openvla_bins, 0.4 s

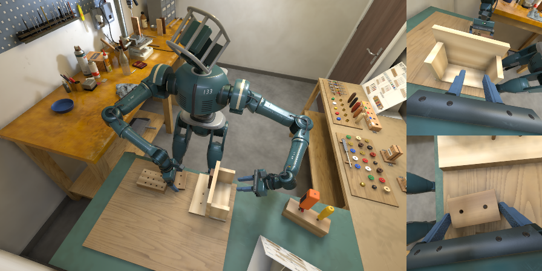R -134 237 1066, 33 66 68, -7 74 -67, 109. L 169 224 915, -83 21 52, 24 -71 66, 40. Base. Camera 978, 5 -67 -74

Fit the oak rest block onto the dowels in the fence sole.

128 128 128 128 128 128 144 128 128 128 128 128 128 93 128 128 128
